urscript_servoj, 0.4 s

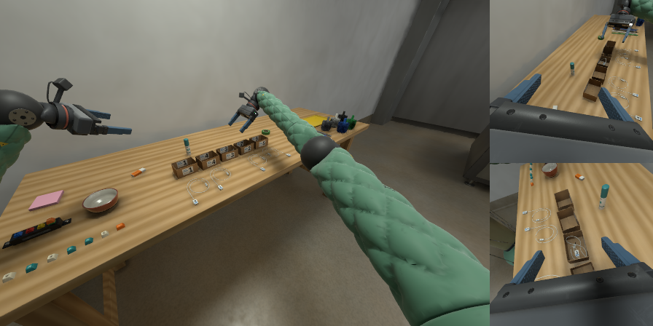R joints 86 -5 -54 29 -74 107 -88, 960 167 166, -50 57 -65, 76 65 -1, 110. L joints 5 65 31 129 -105 69 -4, 635 524 279, 87 -26 -42, -39 -88 -27, 110. Torso joints 528. Camera 151 18 468, 83 10 -54, 13 -99 0
servoj([1.4990, -0.0887, -0.9400, 0.4990, -1.2871, 1.8731, -1.5395]) # right
rq_move(1) # right
servoj([0.0828, 1.1363, 0.5466, 2.2533, -1.8403, 1.2120, -0.0751]) # left
rq_move(0) # left
set_torso([0.528])

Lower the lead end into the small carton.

servoj([1.5042, -0.0949, -0.9376, 0.4800, -1.2832, 1.8784, -1.5488]) # right
rq_move(0) # right
